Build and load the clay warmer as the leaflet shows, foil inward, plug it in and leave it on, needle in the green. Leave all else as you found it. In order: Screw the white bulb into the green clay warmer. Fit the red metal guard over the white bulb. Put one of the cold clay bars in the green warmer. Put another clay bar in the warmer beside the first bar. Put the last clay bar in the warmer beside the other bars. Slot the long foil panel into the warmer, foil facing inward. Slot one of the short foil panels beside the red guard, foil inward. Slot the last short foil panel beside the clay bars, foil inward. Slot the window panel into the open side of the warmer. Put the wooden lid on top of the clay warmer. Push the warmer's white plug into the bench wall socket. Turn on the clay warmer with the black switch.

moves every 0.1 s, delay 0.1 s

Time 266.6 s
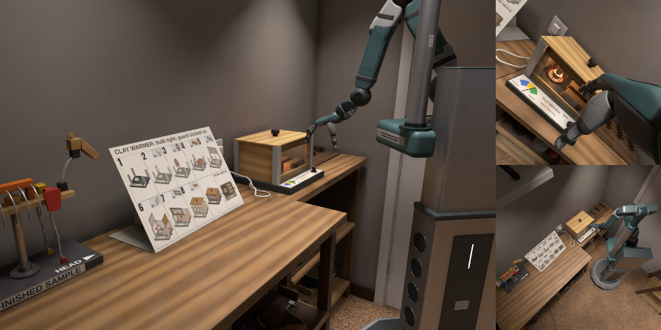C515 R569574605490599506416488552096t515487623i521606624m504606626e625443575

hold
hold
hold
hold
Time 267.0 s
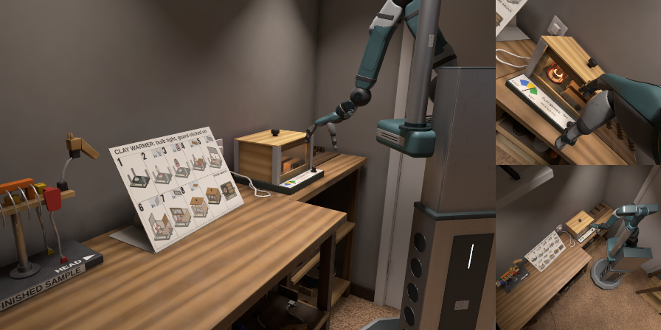C515 R569574605490599506416488552096t515487623i521606624m504606626e625443575

hold
hold
hold
hold
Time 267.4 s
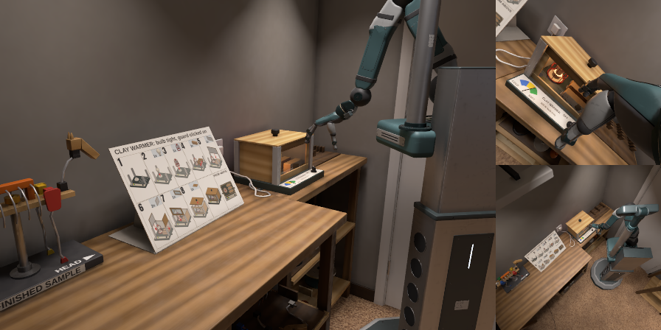C515 R569574605490599506416488552096t515487623i521606624m504606626e625443575

hold
hold
hold
hold
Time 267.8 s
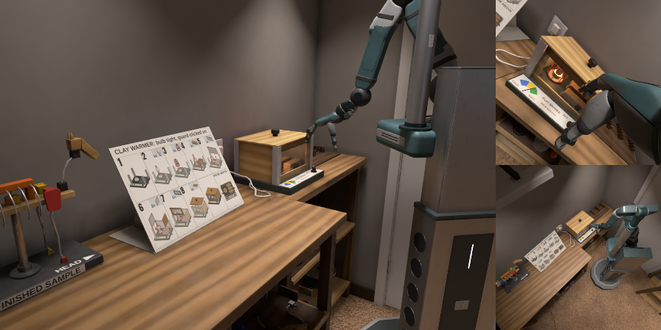C515 R569574605490599506416488552096t515487623i521606624m504606626e625443575

hold
hold
hold
hold
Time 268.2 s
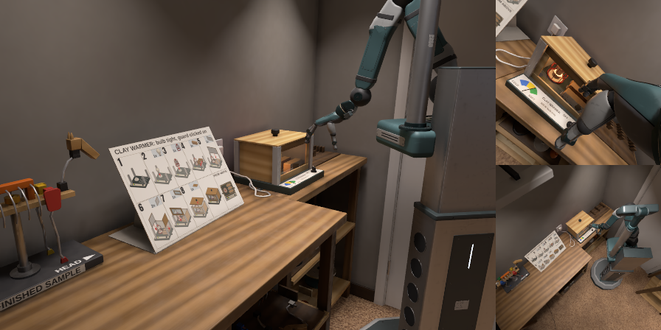C515 R569574605490599506416488552096t515487623i521606624m504606626e625443575

hold
hold
hold
hold
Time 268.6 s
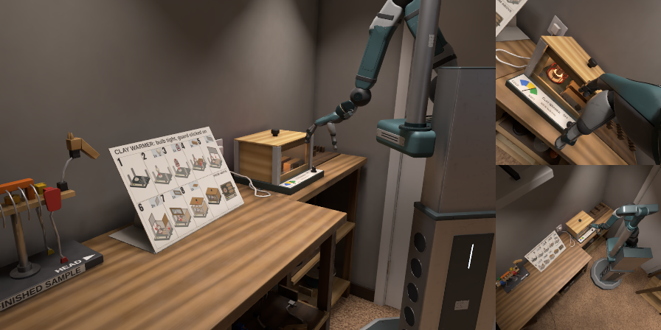C515 R569574605490599506416488552096t515487623i521606624m504606626e625443575

hold
hold
hold
hold
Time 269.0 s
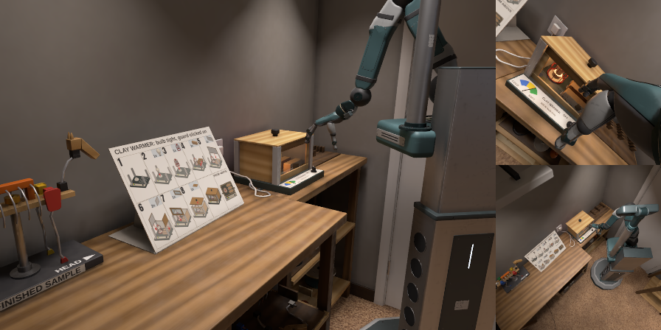C515 R569574605490599506416488552096t515487623i521606624m504606626e625443575

hold
hold
hold
hold
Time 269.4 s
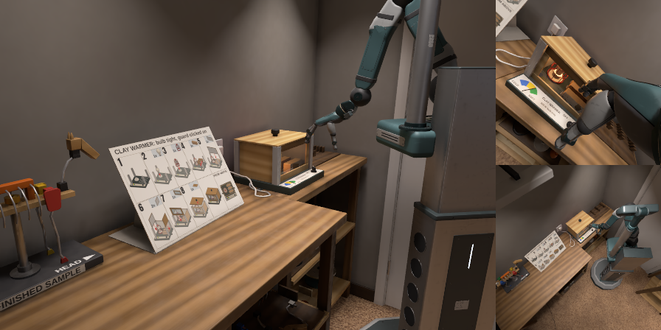C515 R569574605490599506416488552096t515487623i521606624m504606626e625443575

hold
hold
hold
hold
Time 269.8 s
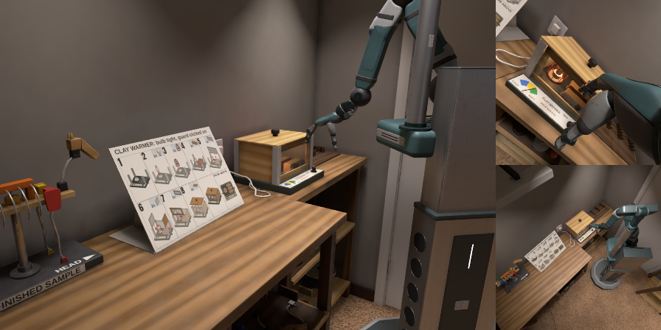C515 R569574605490599506416488552096t515487623i521606624m504606626e625443575

hold
hold
hold
hold
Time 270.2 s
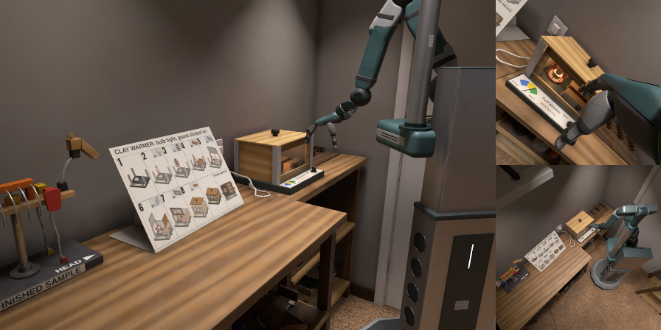C515 R569574605490599506416488552096t515487623i521606624m504606626e625443575

hold
hold
hold
hold
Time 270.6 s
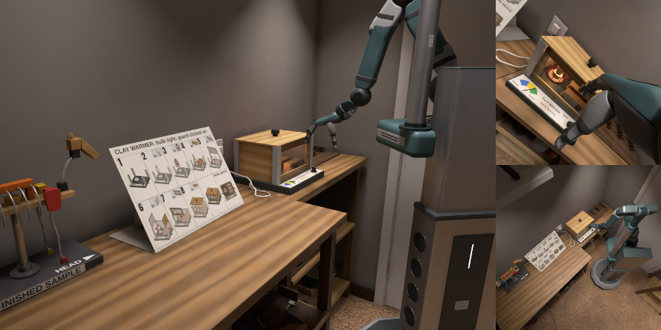C515 R569574605490599506416488552096t515487623i521606624m504606626e625443575

hold
hold
hold
hold
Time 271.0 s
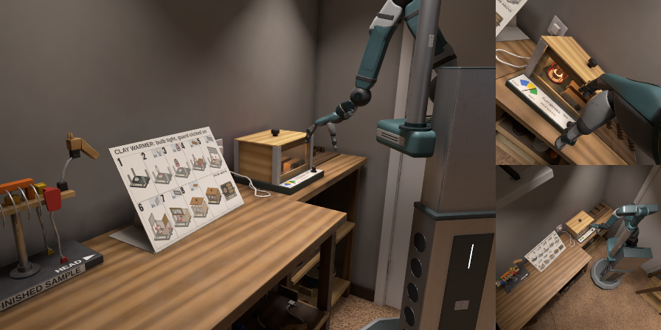C515 R569574605490599506416488552096t515487623i521606624m504606626e625443575

hold
hold
hold
hold
